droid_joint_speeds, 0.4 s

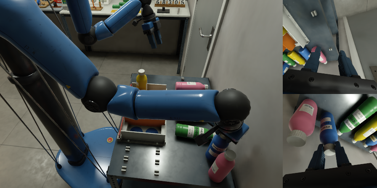R joints 7 29 73 19 -87 -51, 667 -217 1022, 29 29 -91, -71 71 0, 29. L joints 26 -6 126 18 -107 -46, 417 302 1051, 32 -18 -93, 47 88 -1, 46. Torso joints 829. Base. Camera 442 -555 1517, -9 71 -70, 99 12 -2

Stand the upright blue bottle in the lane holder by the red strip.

[-0.09, -0.12, 0.77, -0.21, -0.44, 0.82, 1.00, 0.01, -0.01, 0.01, 0.00, 0.00, -0.01, 0.51, 0.000, 0.000, 0.000, 0.000]
